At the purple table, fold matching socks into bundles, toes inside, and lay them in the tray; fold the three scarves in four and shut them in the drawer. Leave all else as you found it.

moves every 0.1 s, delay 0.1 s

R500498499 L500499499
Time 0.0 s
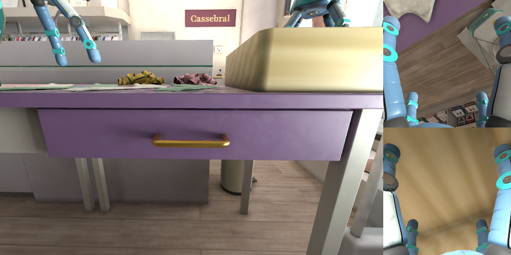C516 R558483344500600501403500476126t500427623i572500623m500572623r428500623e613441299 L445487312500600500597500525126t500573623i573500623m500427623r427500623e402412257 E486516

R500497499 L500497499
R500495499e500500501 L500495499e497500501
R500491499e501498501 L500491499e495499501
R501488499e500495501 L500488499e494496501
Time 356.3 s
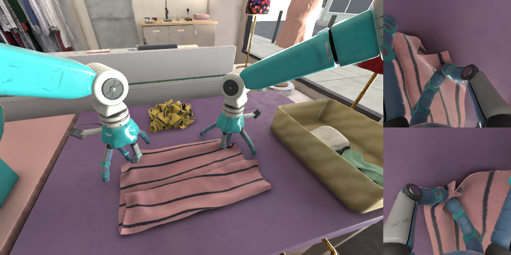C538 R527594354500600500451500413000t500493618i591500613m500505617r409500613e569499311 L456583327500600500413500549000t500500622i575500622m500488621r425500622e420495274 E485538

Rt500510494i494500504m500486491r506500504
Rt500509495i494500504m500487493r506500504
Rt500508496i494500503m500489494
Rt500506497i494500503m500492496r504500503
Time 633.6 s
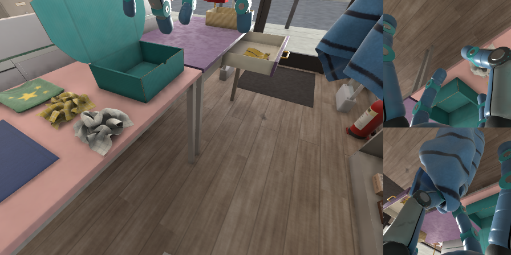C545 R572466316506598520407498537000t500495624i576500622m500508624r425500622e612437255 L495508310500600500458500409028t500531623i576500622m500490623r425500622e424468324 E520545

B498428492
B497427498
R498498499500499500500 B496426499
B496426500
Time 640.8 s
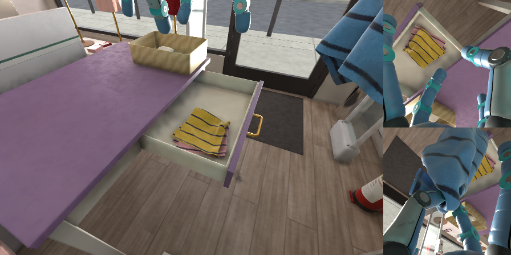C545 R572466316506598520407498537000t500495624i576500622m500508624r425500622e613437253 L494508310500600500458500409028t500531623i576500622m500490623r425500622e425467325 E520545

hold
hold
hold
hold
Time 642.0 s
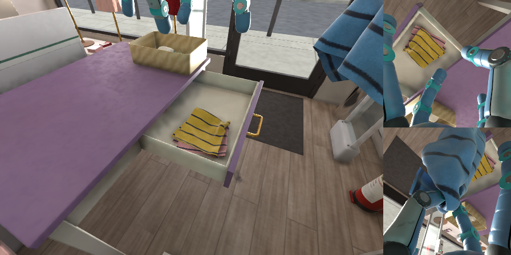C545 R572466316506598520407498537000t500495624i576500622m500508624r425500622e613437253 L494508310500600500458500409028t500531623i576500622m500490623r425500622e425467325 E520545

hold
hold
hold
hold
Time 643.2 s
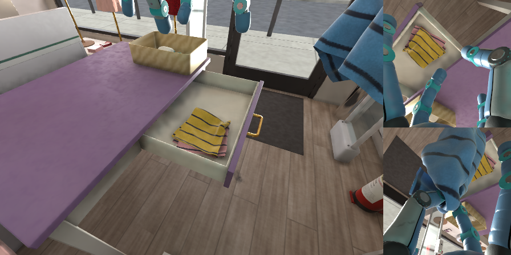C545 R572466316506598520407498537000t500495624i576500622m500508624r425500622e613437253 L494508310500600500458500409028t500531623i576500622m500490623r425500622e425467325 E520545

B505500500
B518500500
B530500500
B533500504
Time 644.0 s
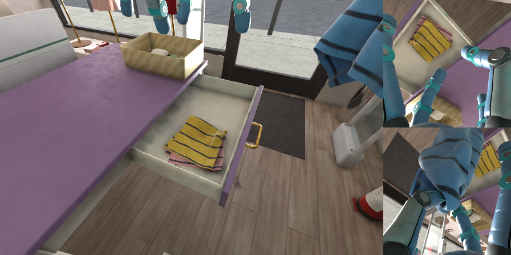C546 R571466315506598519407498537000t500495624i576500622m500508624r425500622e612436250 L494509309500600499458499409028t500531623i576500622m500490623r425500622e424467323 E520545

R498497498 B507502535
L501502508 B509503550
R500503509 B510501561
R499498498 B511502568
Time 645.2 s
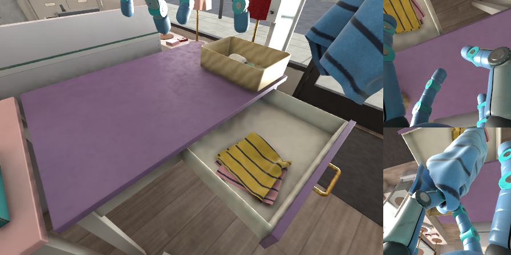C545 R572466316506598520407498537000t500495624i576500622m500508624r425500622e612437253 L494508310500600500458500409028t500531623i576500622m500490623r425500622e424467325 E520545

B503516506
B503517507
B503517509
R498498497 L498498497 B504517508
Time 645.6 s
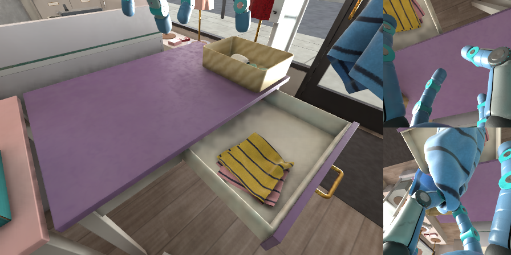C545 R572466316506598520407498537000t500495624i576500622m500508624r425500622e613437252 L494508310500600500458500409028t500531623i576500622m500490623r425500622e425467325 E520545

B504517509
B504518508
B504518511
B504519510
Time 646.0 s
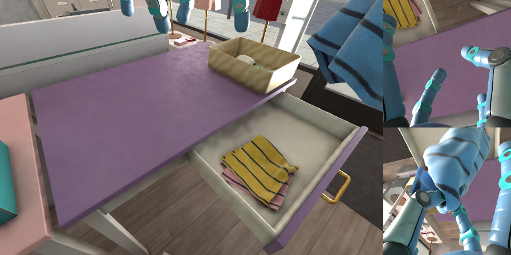C545 R571466316506598520407498537000t500495624i576500622m500508624r425500622e613437252 L494508310500600500458500409028t500531623i576500622m500490623r425500622e425467325 E520545

B505519511
B505520513
B504521511
L500499499 B505521513
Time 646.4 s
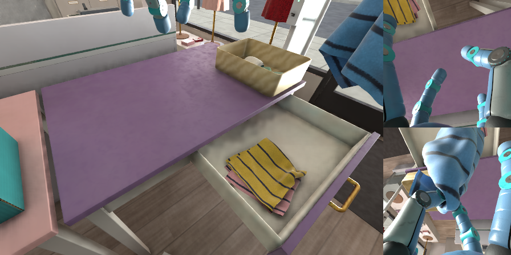C545 R571466316506598520407498537000t500495624i576500622m500508624r425500622e613437252 L494508310500600500458500409028t500531623i576500622m500490623r425500622e425467325 E520545

B505522517
B505523512
B505523515
B505524513
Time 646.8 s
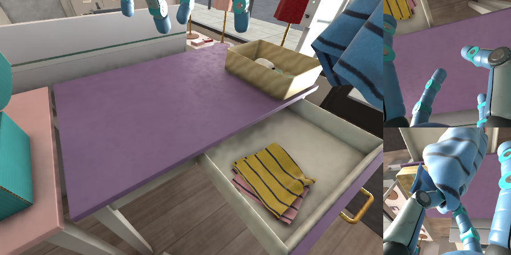C545 R571466316506598520407498537000t500495624i576500622m500508624r425500622e613437252 L494508310500600500458500409028t500531623i576500622m500490623r425500622e425467325 E520545

B504525513
B504525514
B505526516
B505527514
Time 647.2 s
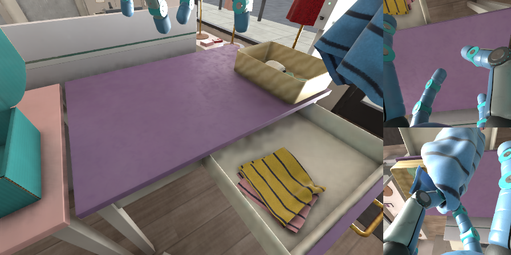C545 R571466316506598520407498537000t500495624i576500622m500508624r425500622e613437252 L494508310500600500458500409028t500531623i576500622m500490623r425500622e426467326 E520545

B504528508
B504528510
B504529511
B503530508
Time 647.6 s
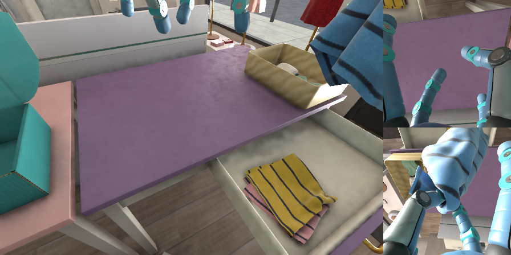C545 R571466316506598520407498537000t500495624i576500622m500508624r425500622e612437252 L494508310500600500458500409028t500531623i576500622m500490623r425500622e425467325 E520545

B503530508
B503530511
B502531506
B502532506
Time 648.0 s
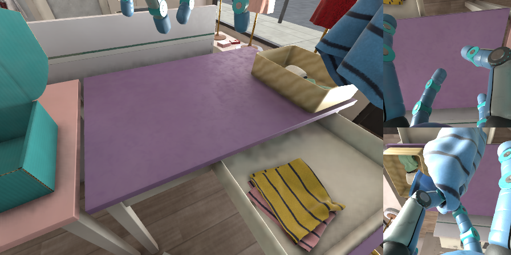C545 R571466316506598520407498537000t500495624i576500622m500508624r425500622e613437253 L494508310500600500458500409028t500531623i576500622m500490623r425500622e425467325 E520545

B502532509
B502532505
B501533505
B501533504
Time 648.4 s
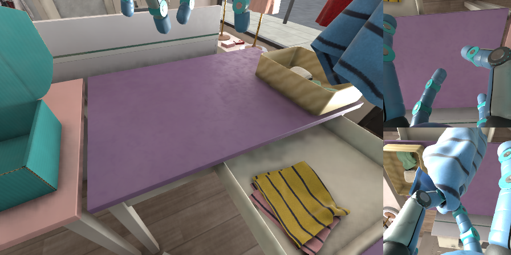C545 R571466316506598520407498537000t500495624i576500622m500508624r425500622e613437253 L494508310500600500458500409028t500531623i576500622m500490623r425500622e425467325 E520545

hold
B500533501
hold
hold
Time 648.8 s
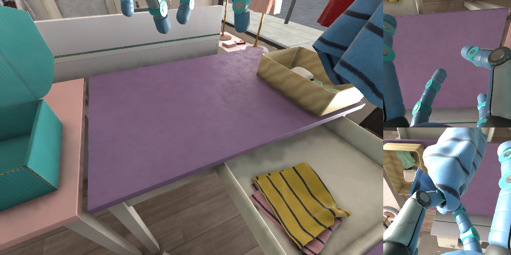C545 R571466316506598520407498537000t500495624i576500622m500508624r425500622e613437253 L494508310500600500458500409028t500531623i576500622m500490623r425500622e425467325 E520545

hold
hold
B500500500
hold
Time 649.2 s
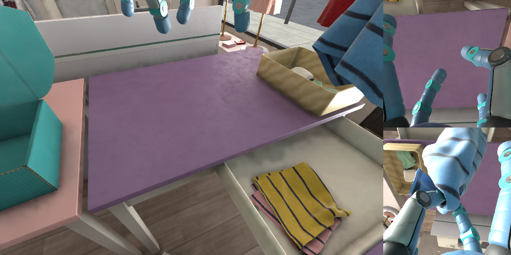C545 R572466316506598520407498537000t500495624i576500622m500508624r425500622e613437253 L494508310500600500458500409028t500531623i576500622m500490623r425500622e425467325 E520545

hold
hold
hold
hold
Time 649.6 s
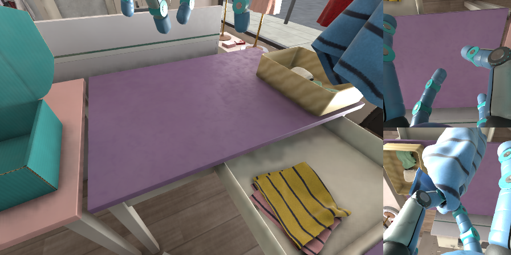C545 R571466316506598520407498537000t500495624i576500622m500508624r425500622e613437253 L494508310500600500458500409028t500531623i576500622m500490623r425500622e425467325 E520545

hold
hold
hold
hold
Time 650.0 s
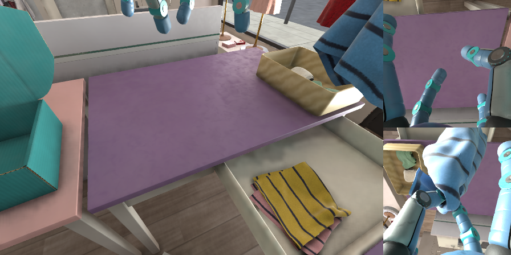C545 R571466316506598520407498537000t500495624i576500622m500508624r425500622e613437253 L494508310500600500458500409028t500531623i576500622m500490623r425500622e425467325 E520545

hold
hold
hold
hold
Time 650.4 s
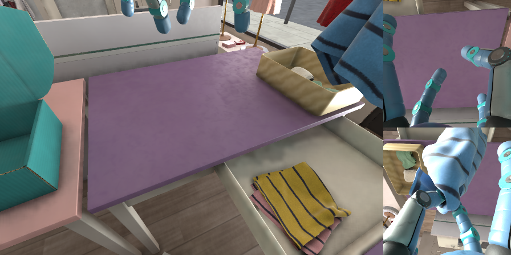C545 R571466316506598520407498537000t500495624i576500622m500508624r425500622e613437253 L494508310500600500458500409028t500531623i576500622m500490623r425500622e425467325 E520545

hold
E495498
E476489
E445476
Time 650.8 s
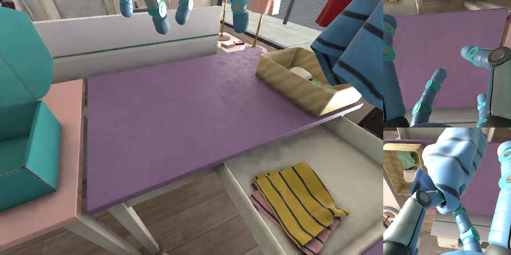C545 R570466317506598520407498536000t500495624i576500622m500508624r425500622e612437255 L493508310500600500459500409028t500531623i576500622m500490623r425500622e423468324 E519545

E415463
E396455
E396456
E415464
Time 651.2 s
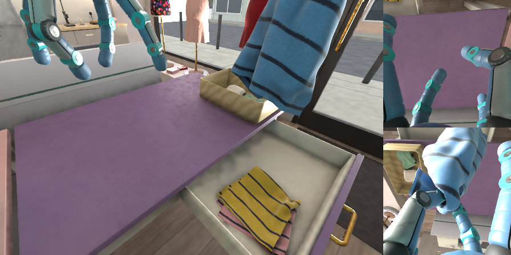C536 R536469335498598521400498501000t500495624i576500622m500508624r425500622e597440291 L466511301500600500493500400028t500531623i576500622m500490623r425500622e396471290 E499536

E447478
hold
hold
hold
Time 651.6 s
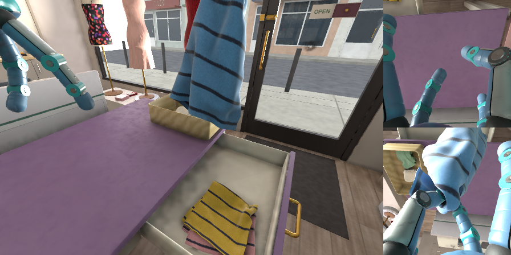C530 R510471340494598520403498477000t500495624i576500622m500508624r425500622e580442311 L450513290500600500517500401028t500531623i576500622m500490623r425500622e385473263 E485530

hold
hold
hold
E503501
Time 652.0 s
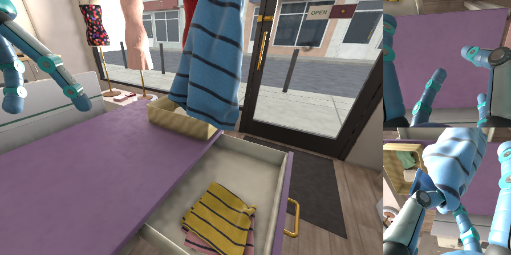C530 R510471340493598520403498477000t500495624i576500622m500508624r425500622e580442312 L450513290500600500517500402028t500531623i576500622m500490623r425500622e384473262 E485530

E519512
E547530
E580552
E610571
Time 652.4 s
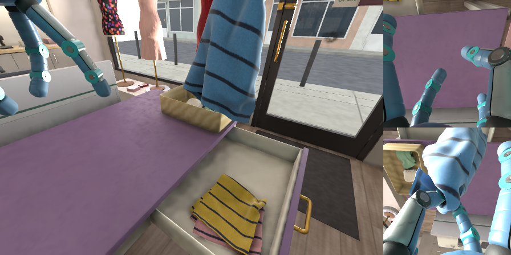C535 R522470338496598520401498488000t500495624i576500622m500508624r425500622e589440303 L458512296500600500506500400028t500531623i576500622m500490623r425500622e389471276 E492534

E631584
E638589
E633586
E614574
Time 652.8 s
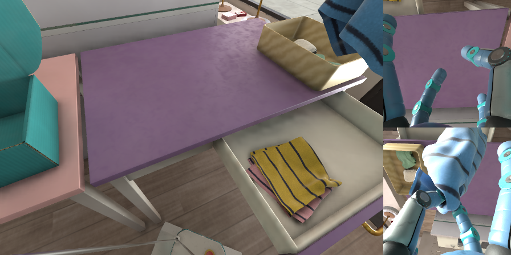C555 R576463314507598519409498542000t500495624i576500622m500508624r425500622e614434249 L499505313500600500452500412028t500531623i576500622m500490623r425500622e430465332 E524555

E585555
E550532
hold
hold
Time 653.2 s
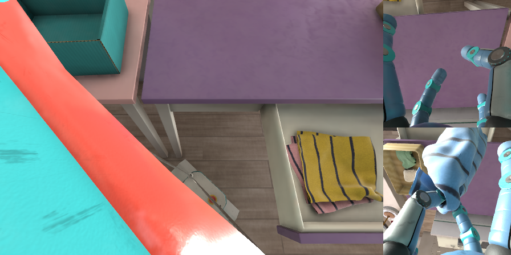C568 R599460286513598516430498571000t500495624i576500622m500508624r425500622e611431212 L526502312500600500425500434028t500531623i576500622m500490623r425500622e469462354 E544568

hold
hold
hold
hold
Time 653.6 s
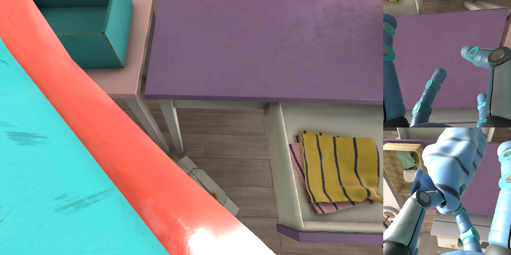C569 R600460285514598515431498573000t500495624i576500622m500508624r425500622e611431211 L527502312500600500423500436028t500531623i576500622m500490623r425500622e471461355 E545569

B500500501
B500500510
B500500525
R498498500 B500501541
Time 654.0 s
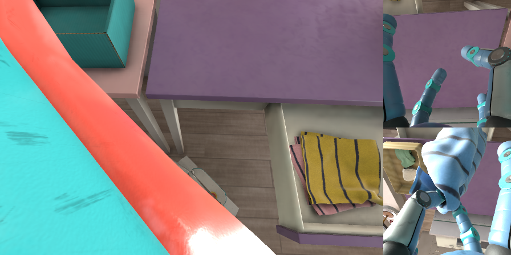C569 R600460285514598515431498573000t500495624i576500622m500508624r425500622e610431209 L527502312500600500423500436028t500531623i576500622m500490623r425500622e471461355 E545569

L498499500 B500502553
R499499501 B500504561
L499499501 B500506564
B500508562
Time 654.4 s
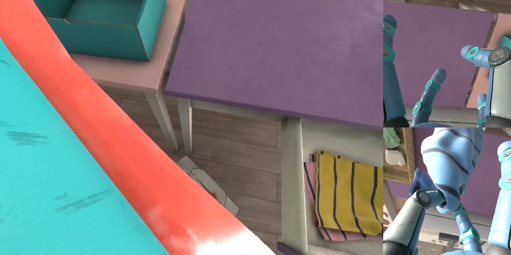C569 R600460285514598515431498572000t500495624i576500622m500508624r425500622e610431208 L527502312500600500423500436028t500531623i576500622m500490623r425500622e474462356 E545569

B500510553
B499513540
B498515524
B498516512
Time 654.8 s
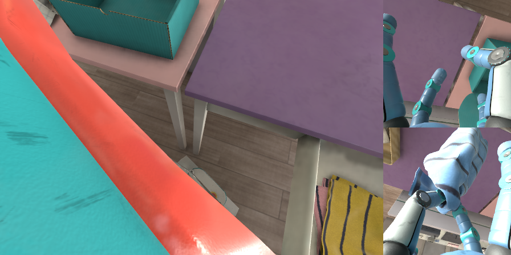C569 R600460285514598515431498573000t500495624i576500622m500508624r425500622e610431210 L527502312500600500423500436028t500531623i576500622m500490623r425500622e471461355 E545569

R499498496 L500498497 B500517513
R498498498 L499498499 B504517526
B507519537
B510520539
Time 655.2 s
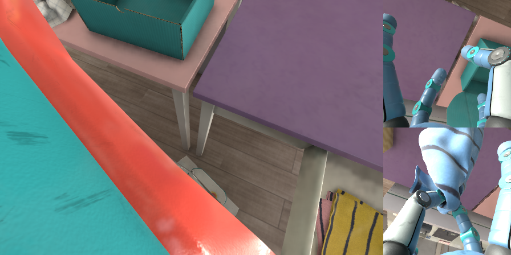C569 R600460285514598516431498572000t500495624i576500622m500508624r425500622e610431208 L527502312500600501423500436028t500531623i576500622m500490623r425500622e473462356 E545569

B512521542
R500498498 B512523539
B510525529
B507527516
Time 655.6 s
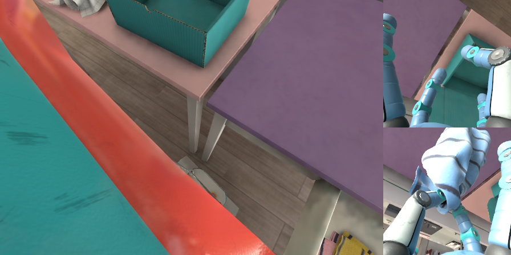C569 R600460285514598515431498573000t500495624i576500622m500508624r425500622e610431208 L527502312500600500423500436028t500531623i576500622m500490623r425500622e472462355 E545569

B502529500
hold
R498497494
L498498497
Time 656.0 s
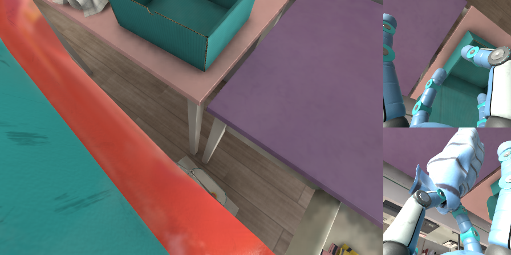C569 R600460285514598515431498573000t500495624i576500622m500508624r425500622e610431212 L527502312500600500423500436028t500531623i576500622m500490623r425500622e469461355 E545569

hold
hold
hold
hold
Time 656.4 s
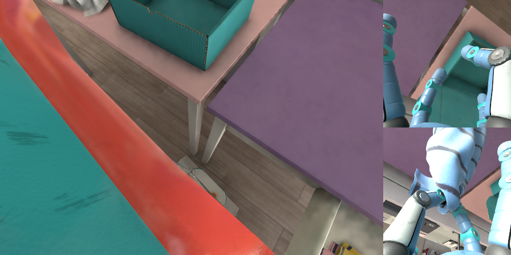C569 R600460285514598515431498573000t500495624i576500622m500508624r425500622e610431210 L527502312500600500423500436028t500531623i576500622m500490623r425500622e470461355 E545569

hold
hold
hold
B500500500 E495496
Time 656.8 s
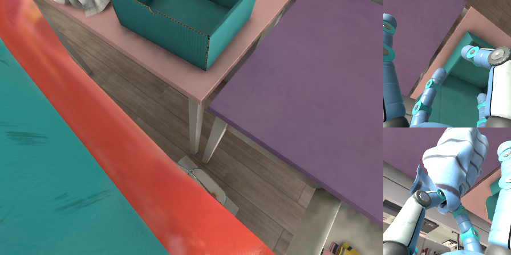C569 R600460285514598515431498573000t500495624i576500622m500508624r425500622e611431211 L527502312500600500423500436028t500531623i576500622m500490623r425500622e471462355 E545569

E477479
E447452
R498498498 L497498498 E413422
R497497497 E385397
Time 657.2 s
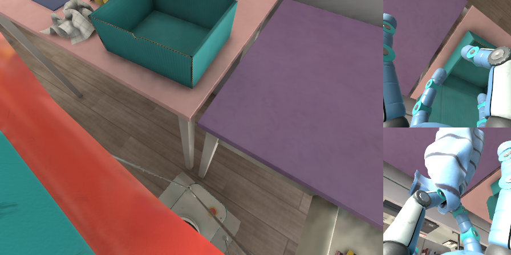C562 R593462296511598517422498563000t500495624i576500622m500508624r425500622e613432223 L517504313500600500433500426028t500531623i576500622m500490623r425500622e455463347 E537562

L500499499 E367381
E362377
E370384
E391402
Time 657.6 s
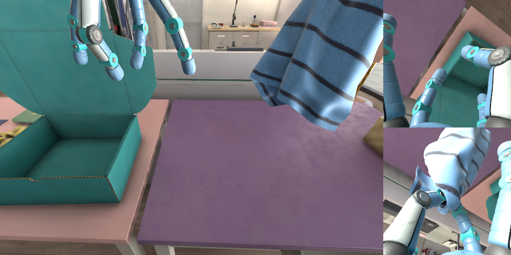C533 R546470330500598521401498511000t500495624i576500622m500508624r425500622e602441280 L473513303500600500483500401028t500531623i576500622m500490623r425500622e402472299 E505533

E422430
hold
hold
hold
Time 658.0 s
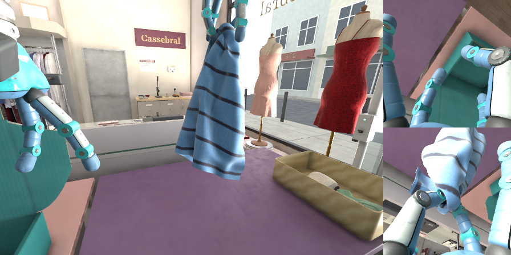C516 R511477338494598520402498478000t500495624i576500622m500508624r425500622e580447309 L451519289500600500516500401028t500531623i576500622m500490623r425500622e385478262 E486516

hold
hold
hold
hold
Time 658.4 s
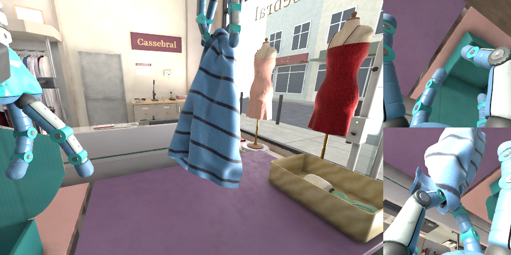C515 R510477338493598520403498477000t500495624i576500622m500508624r425500622e579448310 L450519288500600500517500401028t500531623i576500622m500490623r425500622e384479261 E485515

hold
hold
hold
hold
